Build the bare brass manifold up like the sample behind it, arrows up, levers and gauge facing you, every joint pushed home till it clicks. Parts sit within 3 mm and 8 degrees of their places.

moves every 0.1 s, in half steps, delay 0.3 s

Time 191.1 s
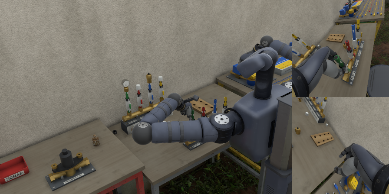C531 R634731700500600500411500546022t515521624i515573626m506543574r490540566l478539559e716708645 L541753607531595493479500402010t515471624i515437625m507455562r490457556l478459551e480705517

L500500500t500504500i500496500
Lt500504500i500495500m500501505r500502504l500501502
Lm500502507r500501503l500502506
L500498500i500497500m499501508r500502507
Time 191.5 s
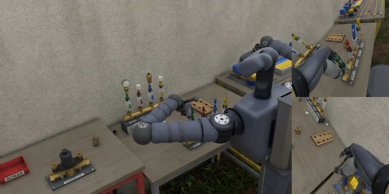C531 R634731700500600500411500546022t515521624i515573626m506543574r490540566l478539559e716708645 L541754607531595493479500402015t515474624i515434625m507455562r490457556l478459551e480705517

L500484500m499500506r500500504l500501502
L500464500m500500502r500500504l501500502
L500440500m500500502r500500502
L503422497m500500502r500500502
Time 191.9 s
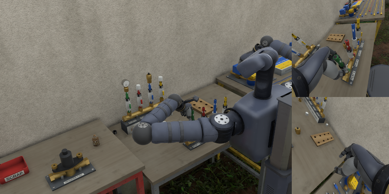C531 R634731700500600500411500546022t515521624i515573626m506543574r490540566l478539559e716708645 L541753607531595493479500402019t515477624i515429625m506457570r490459561l478461557e480705517

L511416484r500500502l500500502
L511422470501498502500m500500502r500500502e507472477
L484452454501494504500r500501501
L448486450500492506500r500501501
